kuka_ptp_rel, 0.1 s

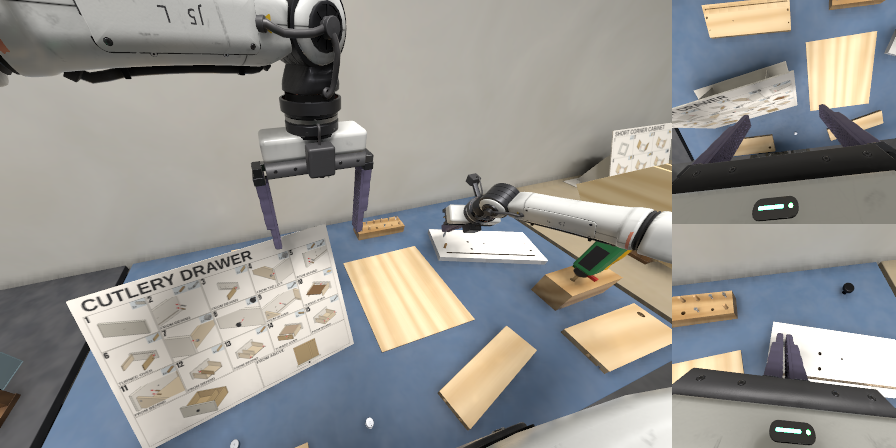R joints 73 73 -90 83 -119 44 -135, 581 -553 79, 55 -21 -81, -35 -94 0, 5. L joints 123 -6 -104 68 -53 88 -111, 432 -85 315, 0 0 -100, 0 -100 0, 128. Torso joints 386. Base. Camera 151 -26 566, 73 -23 -64, -30 -95 0

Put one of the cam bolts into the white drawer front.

R: PTP_REL {A1 -0.41, A2 -0.17, A3 -0.12, A4 -0.24, A5 -0.31, A6 -0.50, A7 0.33}
R: GRIP(0.2)
L: PTP_REL {A1 0.04, A2 0.06, A3 0.01, A4 0.12, A5 0.00, A6 -0.03, A7 0.05}
